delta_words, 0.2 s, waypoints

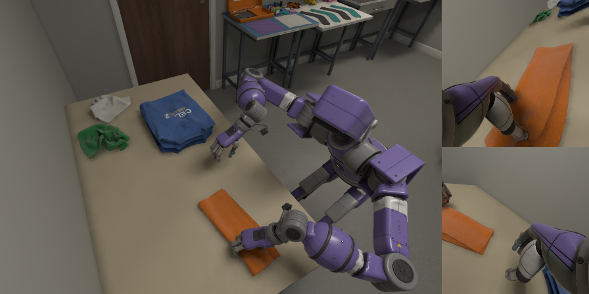R 28 777 677, -15 98 -9, -86 -17 -47, 41, tips 15 19 124, 21 75 126, 4 75 125, -13 75 122. L 116 874 351, -3 100 -1, 100 3 -2, 69, tips 15 -5 126, 21 -87 126, 4 -91 125, -13 -90 122. Base. Camera 1697, 1 73 69, 100 -2 0

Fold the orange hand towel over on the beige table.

R right 1 near 2 close 1t500500500i500499500m500499500r500500500 L left 1 tipaway 0 open 2t500501499i500498499m500500500r500501500 B500500500
